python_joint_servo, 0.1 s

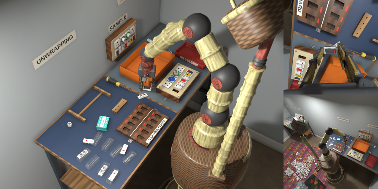R joints 34 -1 41 104 -9 32 60, 402 -292 146, 2 -10 -99, 100 7 1, 47. Torso joints 254. Base. Camera 138 915 1474, 16 -64 -75, -97 -24 0
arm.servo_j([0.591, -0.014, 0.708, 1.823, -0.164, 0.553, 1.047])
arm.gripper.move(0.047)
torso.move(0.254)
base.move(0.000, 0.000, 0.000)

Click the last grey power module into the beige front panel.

arm.servo_j([0.726, -0.061, 0.724, 1.874, -0.202, 0.540, 1.102])
arm.gripper.move(0.038)
